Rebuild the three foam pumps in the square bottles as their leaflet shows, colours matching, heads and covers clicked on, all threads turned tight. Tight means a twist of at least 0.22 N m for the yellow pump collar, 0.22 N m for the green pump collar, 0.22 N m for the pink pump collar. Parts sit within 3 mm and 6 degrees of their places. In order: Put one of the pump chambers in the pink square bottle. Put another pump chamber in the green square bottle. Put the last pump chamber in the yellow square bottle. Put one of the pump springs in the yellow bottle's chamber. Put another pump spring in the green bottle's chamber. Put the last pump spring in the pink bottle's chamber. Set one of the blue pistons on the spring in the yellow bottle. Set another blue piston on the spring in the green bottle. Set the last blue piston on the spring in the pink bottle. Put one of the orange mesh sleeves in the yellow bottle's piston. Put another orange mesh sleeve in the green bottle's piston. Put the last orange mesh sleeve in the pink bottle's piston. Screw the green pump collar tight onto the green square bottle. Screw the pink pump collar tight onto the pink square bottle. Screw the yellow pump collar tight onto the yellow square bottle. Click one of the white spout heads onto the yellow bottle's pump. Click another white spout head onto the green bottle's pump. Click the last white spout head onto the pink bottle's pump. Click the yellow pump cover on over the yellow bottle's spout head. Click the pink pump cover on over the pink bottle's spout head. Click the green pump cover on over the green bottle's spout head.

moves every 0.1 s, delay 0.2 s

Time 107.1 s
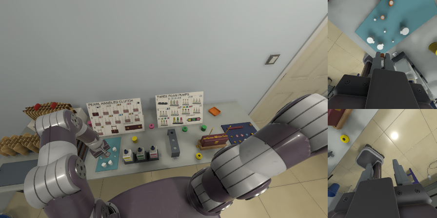C546 R607655301500600500590500456053e567544284 L408695333499600500571500570011e419574306

L548475508
L547478508
L539486507
L528494504
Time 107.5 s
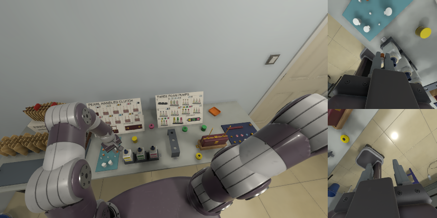C546 R607655301500600500590500456053e567544284 L428685336499600500571500570011e434566305

L515498502
hold
hold
L499500499
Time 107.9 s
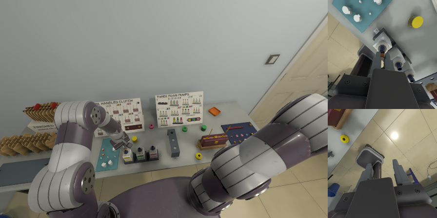C546 R607655301500600500590500456053e567544284 L435683338500600500571500570011e438565305

hold
hold
L500503499
L500508499
L499512499
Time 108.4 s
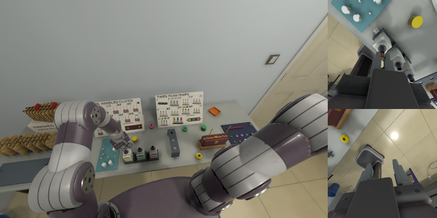C546 R607655301500600500590500456053e567544284 L435683338500600500571500570011e439565305

L499513499
L499509499
hold
hold
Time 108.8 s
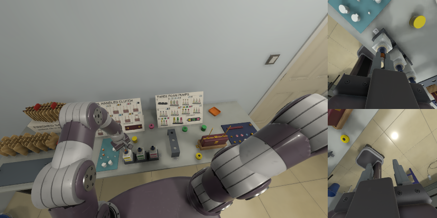C546 R607655301500600500590500456053e567544284 L436688338500600500571500570011e438568307

hold
L500500499500500500511
hold
hold
L499499499
